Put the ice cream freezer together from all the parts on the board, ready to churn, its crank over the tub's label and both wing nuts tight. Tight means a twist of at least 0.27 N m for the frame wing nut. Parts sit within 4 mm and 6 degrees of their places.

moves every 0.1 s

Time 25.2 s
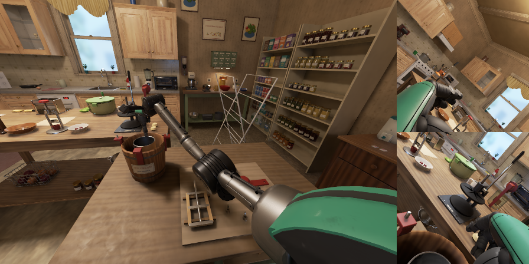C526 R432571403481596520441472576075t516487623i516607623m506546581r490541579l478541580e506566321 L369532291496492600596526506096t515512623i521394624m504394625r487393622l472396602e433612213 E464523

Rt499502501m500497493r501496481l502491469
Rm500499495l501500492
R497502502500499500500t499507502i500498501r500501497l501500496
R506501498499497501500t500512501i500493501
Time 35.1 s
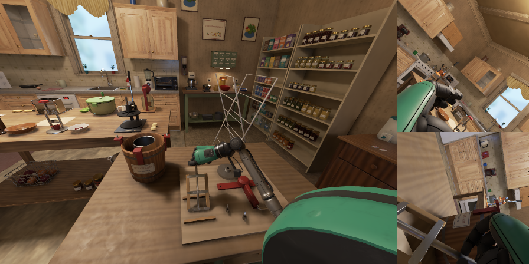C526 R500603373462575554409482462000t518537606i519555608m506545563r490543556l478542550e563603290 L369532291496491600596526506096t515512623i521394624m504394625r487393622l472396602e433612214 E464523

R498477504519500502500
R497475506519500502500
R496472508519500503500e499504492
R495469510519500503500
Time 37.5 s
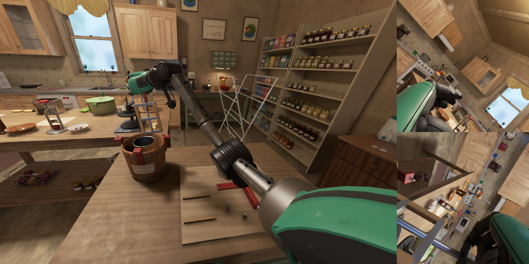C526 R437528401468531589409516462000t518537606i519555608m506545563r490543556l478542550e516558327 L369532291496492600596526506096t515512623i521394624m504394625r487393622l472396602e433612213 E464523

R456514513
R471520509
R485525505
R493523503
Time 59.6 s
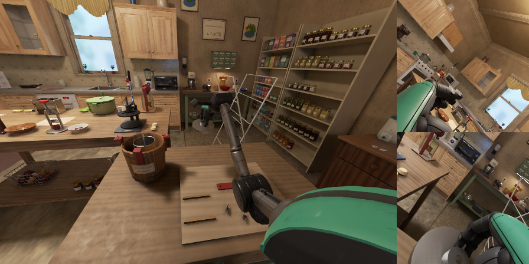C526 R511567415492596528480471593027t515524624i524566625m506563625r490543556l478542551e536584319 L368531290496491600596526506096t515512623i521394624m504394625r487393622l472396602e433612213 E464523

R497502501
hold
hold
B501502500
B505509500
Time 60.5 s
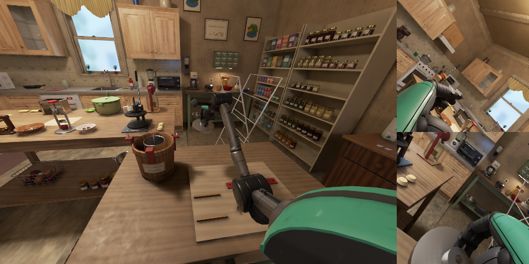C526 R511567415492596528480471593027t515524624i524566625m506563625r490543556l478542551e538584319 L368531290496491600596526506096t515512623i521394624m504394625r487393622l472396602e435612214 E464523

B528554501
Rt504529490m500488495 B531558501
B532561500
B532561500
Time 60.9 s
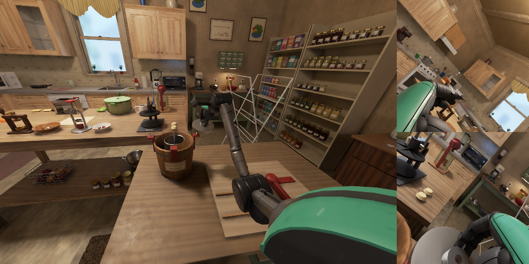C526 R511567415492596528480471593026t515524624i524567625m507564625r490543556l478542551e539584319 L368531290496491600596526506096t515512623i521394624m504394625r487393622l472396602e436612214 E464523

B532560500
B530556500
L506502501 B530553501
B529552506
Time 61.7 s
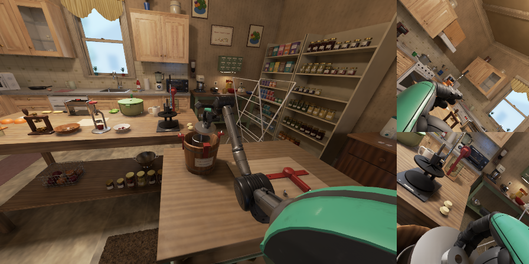C525 R515567421493595529480470593026t516524624i524567625m507564625r490543556l478542551e542585327 L373533296496490599597525506096t515512623i521394624m504394625r487393622l472396602e441613225 E464523

hold
hold
hold
R495497498500500500500
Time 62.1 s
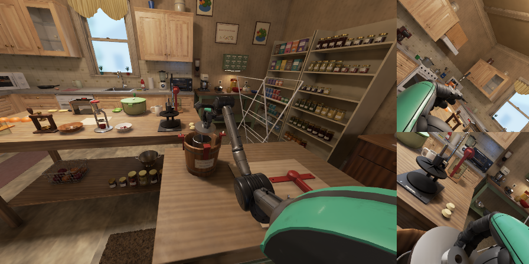C526 R515570420492596528480471594026t516524624i524567625m507564625r490543556l478542551e541584322 L373533295496492600596526506096t515512623i521394624m504394625r487393622l472396602e439612220 E464523

hold
L501500495
hold
hold
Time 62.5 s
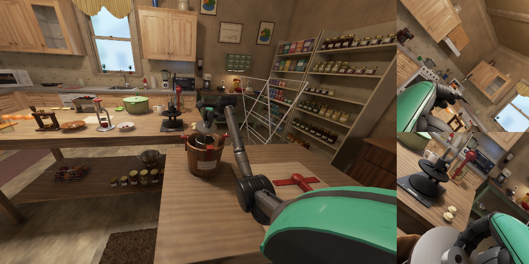C526 R517569418492596528480471594026t516524624i524567625m507564625r490543556l478542551e544585321 L374533293496492600596526506096t515512623i521394624m504394625r487393622l472396602e442613217 E464523

hold
R498500499 B500500500 E497500
L498503501 E481497
E453492
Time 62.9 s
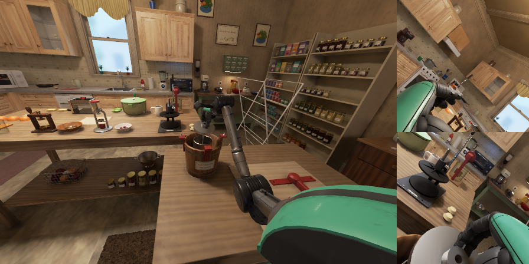C525 R511569418491596528477471593026t516524624i524567625m507564625r490543556l478542551e541586323 L372533288492491599596526510096t515512623i521394624m504394625r487393622l472396602e443613216 E462522

E426487
R498500500 E413484
L498501499 E423486
E450491
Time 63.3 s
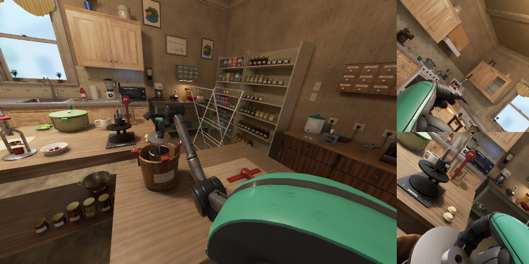C521 R449570411483596524448471580026t516524624i524567625m507564625r490543556l478542551e509587331 L360535244461491592588526540096t515512623i521394624m504394625r487393622l472396602e451615199 E443519

hold
hold
hold
hold
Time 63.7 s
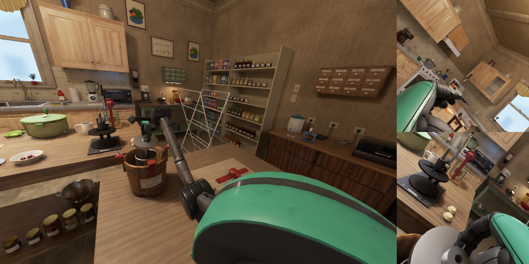C520 R439571408482596522444471577026t516524624i524567625m507564625r490543556l478542551e503588332 L359535237456491589586526545096t515512623i521394624m504394625r487393622l472396602e452615196 E440518

hold
hold
R498503501497500498500
R497505501494500496500
R496506501492500494500
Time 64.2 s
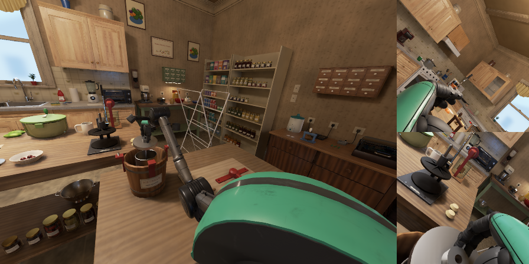C520 R439572408484597519443476579026t516524624i524567625m507564625r490543556l478542551e502586332 L359535237456491589586526545096t515512623i521394624m504394625r487393622l472396602e452615196 E440518

R496507501492500493500
R496506501493501494500
R496505501494501496500
R497503500496500497500
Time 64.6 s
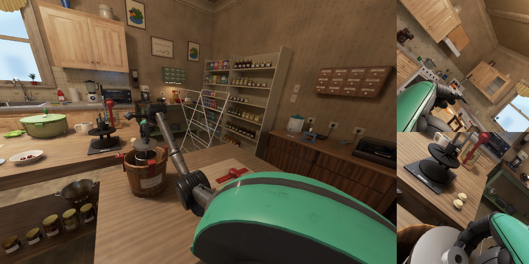C520 R438574408492599509442488581026t516524624i524567625m507564625r490543556l478542551e499581334 L359535237456491589586526545096t515512623i521394624m504394625r487393622l472396602e452615196 E440518

hold
R499501501500500500500
hold
R499502501
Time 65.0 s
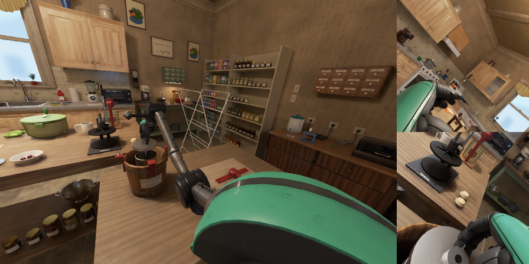C520 R438574408493600507442490581026t516524624i524567625m507564625r490543556l478542551e498580335 L359535237456491589586526545096t515512623i521394624m504394625r487393622l472396602e452615196 E440518

R499506502
R499511502500500499500t502528491
R499513502
R499511502
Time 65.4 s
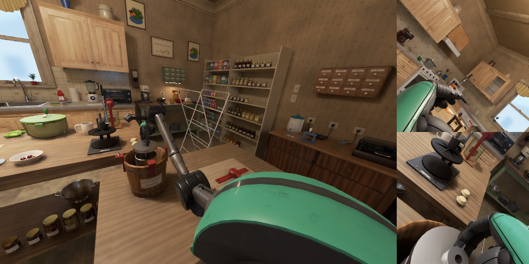C520 R438577408494600507442491581027t516524624i524567625m507564625r490543556l478542551e499582334 L359535237456491589586526545096t515512623i521394624m504394625r487393622l472396602e452615196 E440518

R499507501
hold
hold
R499501501
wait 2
R499501502
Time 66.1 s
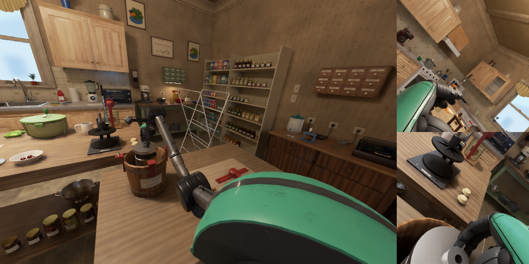C520 R438579408494600507442491581027t516524624i524567625m507564625r490543556l478542551e499582334 L359535237456491589586526545096t515512623i521394624m504394625r487393622l472396602e452615196 E440518

R500500503
hold
hold
hold
R498502501
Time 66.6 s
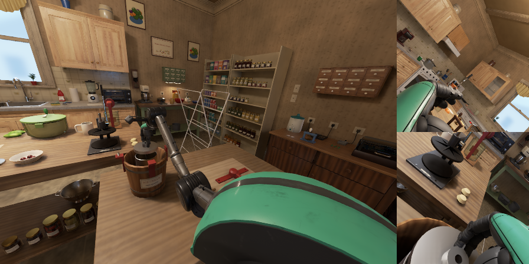C520 R439579409494600507442491581027t516524624i524567625m507564625r490543556l478542551e499582334 L359535237456491589586526545096t515512623i521394624m504394625r487393622l472396602e452615196 E440518

R498504501
R498506500
R498507500
R498507500
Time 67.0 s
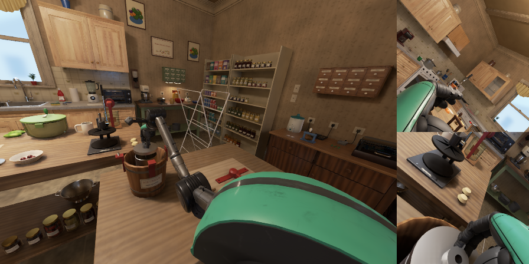C520 R438580408494600507442491581027t516524624i524567625m507564625r490543556l478542551e500583333 L359535237456491589586526545096t515512623i521394624m504394625r487393622l472396602e452615196 E440518

R498507500
R498507500
R499507500
R499506501
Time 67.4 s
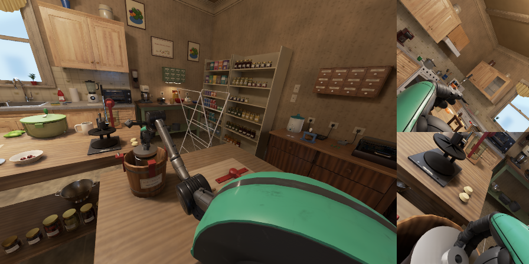C520 R438583408494600507442491581027t516524624i524567625m507564625r490543556l478542551e500584333 L359535237456491589586526545096t515512623i521394624m504394625r487393622l472396602e452615196 E440518

R499506501
R499507500
R499507500
R499507501
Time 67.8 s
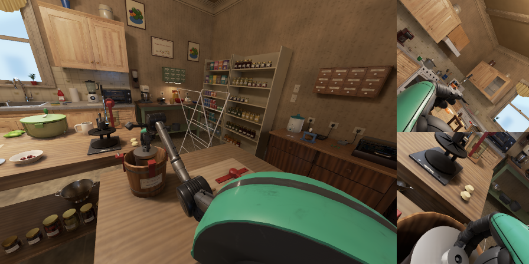C520 R438585408494600507442491581027t516524624i524567625m507564625r490543556l478542551e501586332 L359535237456491589586526545096t515512623i521394624m504394625r487393622l472396602e452615196 E440518

R499507501
R499507501
R499506501m499489496
R499507501
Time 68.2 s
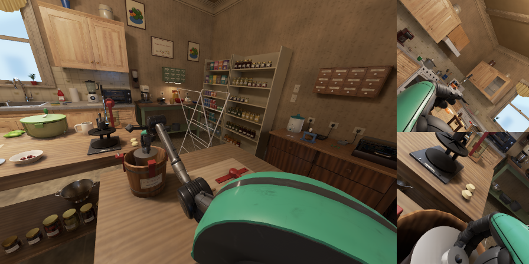C520 R438587408494600507442491581027t516524624i524567625m507564625r490543556l478542551e501587332 L359535237456491589586526545096t515512623i521394624m504394625r487393622l472396602e452615196 E440518

R499507500
R499507501
R499506501
R499507501
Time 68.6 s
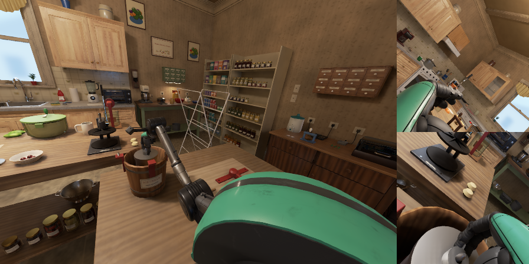C520 R438590408494600507442491581027t515524624i524567625m507564625r490543556l478542551e502588331 L359535237456491589586526545096t515512623i521394624m504394625r487393622l472396602e452615196 E440518

R499507501
R499507501
R499502501
R498501502
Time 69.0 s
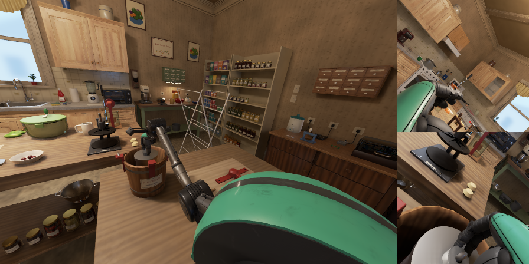C520 R438590408494600507442490581027t515524624i524567625m507564625r490543556l478542551e502588331 L359535237456491589586526545096t515512623i521394624m504394625r487393622l472396602e452615196 E440518

R498502502
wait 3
Rt502523493i498487496m499490496
Rt501509498i499495499m500496499
Rt500499500i500501500m500501500
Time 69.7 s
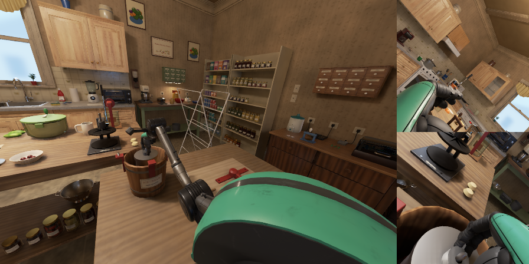C520 R438590408494600507442491581027t515524624i524567625m506564625r490543556l478542551e502588331 L359535237456491589586526545096t515512623i521394624m504394625r487393622l472396602e452615196 E440518

Rt500499500i500501500
Rt500499500i500502500m500502500
Rt500498500i500502500m500502500
R498502501t500495500i500505500m500506500r500499501l500500501
Rt500490500i500509500m500512500r500498504l500499503
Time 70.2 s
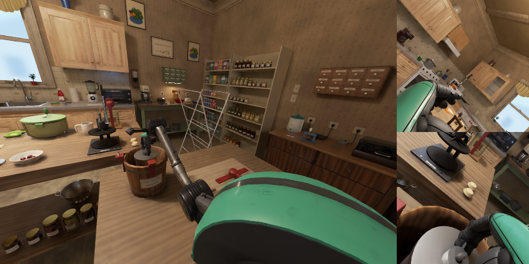C520 R438590408494600507442491581034t515521624i525571626m506568625r490543556l478542551e502588331 L359535237456491589586526545096t515512623i521394624m504394625r487393622l472396602e452615196 E440518

Rt500490500i499507500r500499503l501497504
Rt500491500r500499506l500499504
Rl500499502
Rl500500502
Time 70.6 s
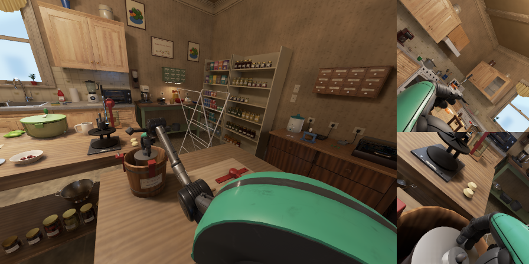C520 R438590408494600507442491581052t515512624i524578626m506579626r490541562l478540555e502588331 L359535237456491589586526545096t515512623i521394624m504394625r487393622l472396602e452615196 E440518

Rt500498500r500500502
Rr500500502l501500502
Rt500500501r500500502
Rl500500502
R499501502t500501501r500499501l500500502
R499494502t500501500
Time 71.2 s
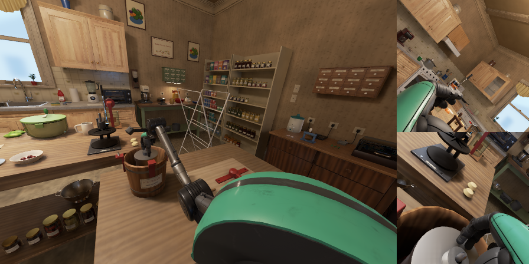C520 R438590408494600507442491581052t515512625i524578626m506579626r490540566l478539559e502588331 L359535237456491589586526545096t515512623i521394624m504394625r487393622l472396602e452615196 E440518

R499485501
R499476500503500502500t500503500
R499473500506500504500t500502500
R499475500506500505500
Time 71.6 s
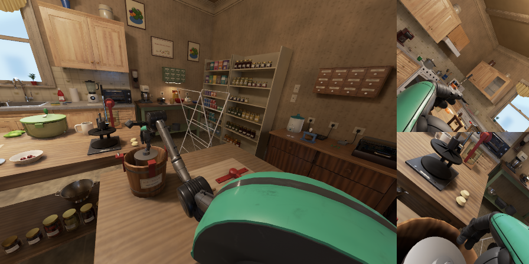C520 R438579408491599512442484580049t515514625i524578626m506579626r490540566l478539559e501586332 L359535237456491589586526545096t515512623i521394624m504394625r487393622l472396602e452615196 E440518

R500481500505500504500
R499490501503500502500
hold
R498501501
hold
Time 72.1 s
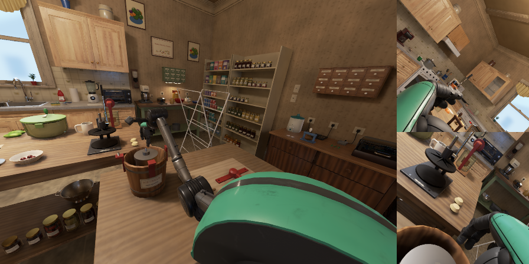C520 R438575408488598516443480580049t515514625i524578626m506579626r490540566l478539559e501586332 L359535237456491589586526545096t515512623i521394624m504394625r487393622l472396602e452615196 E440518

hold
hold
R508498502500503501500t500502500i500498500m500498500
R519495503501507503500t500507499i500496499m500496499r500500499l501500499
R534496504501512504500t500503500i500498500m500498500r500501500l501500500
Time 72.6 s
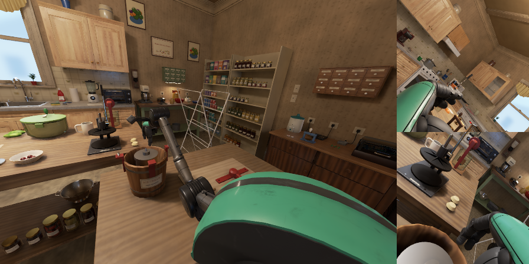C520 R442574408487598517447478582045t515517625i524576625m506577625r490540566l479539559e503587332 L359535237456491589586526545096t515512623i521394624m504394625r487393622l472396602e452615196 E440518

R546499505501515505500t500499500i500501500m500501500r500500501
R554500506501516505500r500500501l500500501
R556500506501517506500m500501500
R556500506501517506500
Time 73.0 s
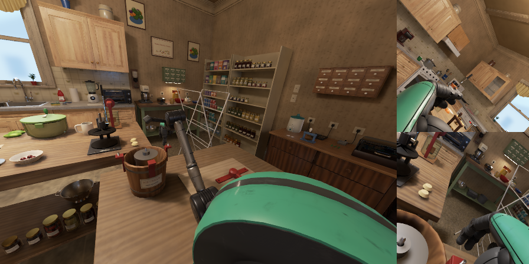C520 R463572410483596523468473591046t515516625i524577625m506577625r490540566l479539560e513594329 L359535237456491589586526545096t515512623i521394624m504394625r487393622l472396602e452615196 E440518

R555501506501517505500
R555502506500517505500
R555505506500517505500
R554510506500517505500
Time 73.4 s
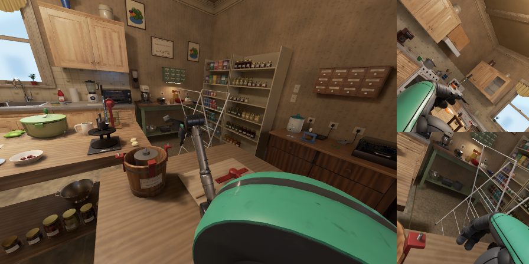C520 R486572412481594528493470595047t515516625i524577625m506577625r490540566l479539560e520600325 L359535237456491589586526545096t515512623i521394624m504394625r487393622l472396602e452615196 E440518

R552515506499518505500
R551520505498518505500
R550523506498517504500
R549527506498517504500
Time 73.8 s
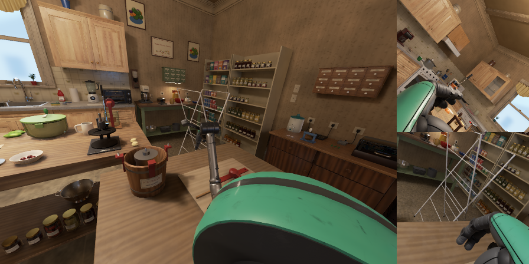C520 R507579414481593532519472594047t515516625i524577625m506577625r490540566l479539560e524605319 L359535237456491589586526545096t515512623i521394624m504394625r487393622l472396602e452615196 E440518

R549529506498517504500
R549530505498518505500
R548530505497517505500
R548529505497517504500
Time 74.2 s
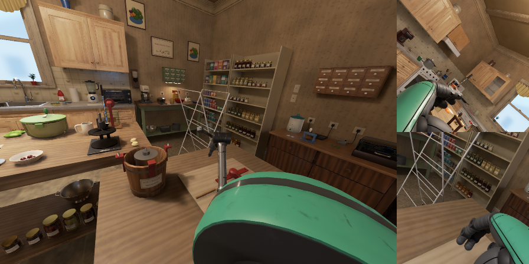C520 R528590416482592533543477587047t515516625i524577625m506577625r490540566l479539560e526609314 L359535237456491589586526545096t515512623i521394624m504394625r487393622l472396602e452615196 E440518

R548529506498517504500
R548529506498517504500
R548530505498517505500
R548529505498518505500
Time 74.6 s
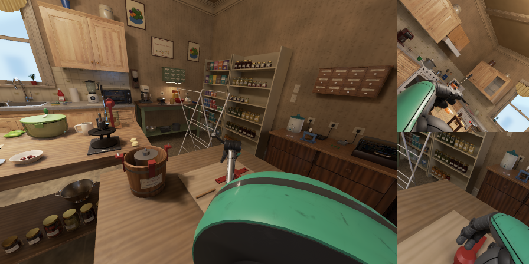C520 R549602418483592535564483575047t515516625i524577625m506577625r490540566l479539560e527610312 L359535237456491589586526545096t515512623i521394624m504394625r487393622l472396602e452615196 E440518

R548529505498518504500
R547529506497517504500
R544530505498515504500
R536531505499511503500e512497504
